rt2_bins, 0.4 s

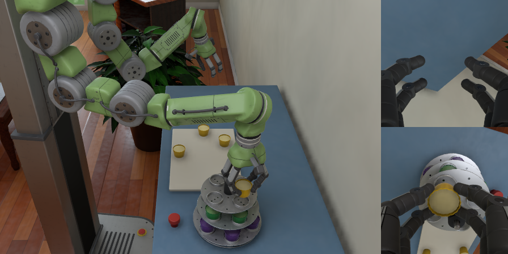R 574 -293 195, 1 0 -100, -92 -38 -1, 25, tips 19 -21 146, 18 20 146, -18 21 146, -18 -21 146. L 435 431 173, 27 22 -94, -62 78 0, 54, tips 19 35 146, 18 -35 147, -18 -34 146, -18 34 146. Base. Camera 518 -1054 919, -9 81 -58, 99 12 0

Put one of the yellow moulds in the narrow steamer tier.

0 128 127 127 128 128 128 234 127 127 129 128 131 129 128 130 129 128 125 129 129 128 128 128 128 128 146 128 128 128 128 128 128 128 128 128 128 128 128 128 128 128
